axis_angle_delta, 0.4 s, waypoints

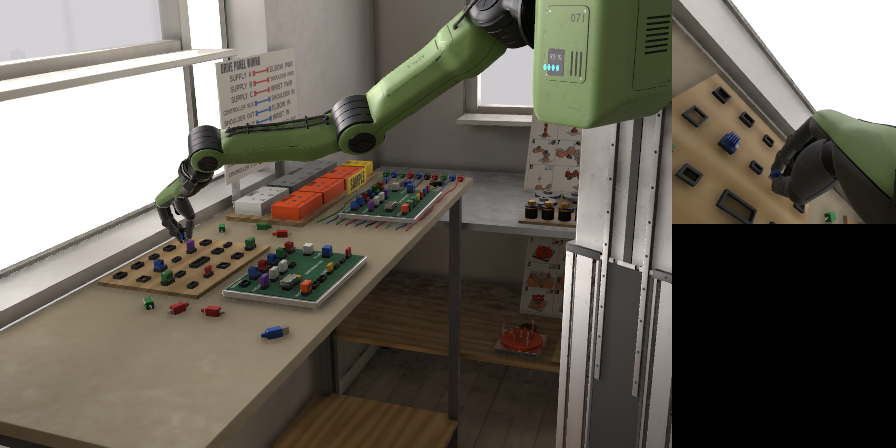R 482 -653 72, -26 -16 -95, 50 -87 1, 1, tips 15 38 124, 24 54 125, 6 53 125, -10 41 59. Base. Camera 1061 755 545, -54 -79 -30, -82 57 -4

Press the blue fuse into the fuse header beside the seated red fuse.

position: -5.2 5.4 0.2; rotation: -0.67 0.64 -0.39 5.0; gripper: 0.0; thumb: 0.2 1.5 -0.5; index: -0.2 -0.7 -0.3; middle: -0.1 -0.8 -0.4; ring: 0.0 0.1 -0.2
base: 0.0 0.0 0.0
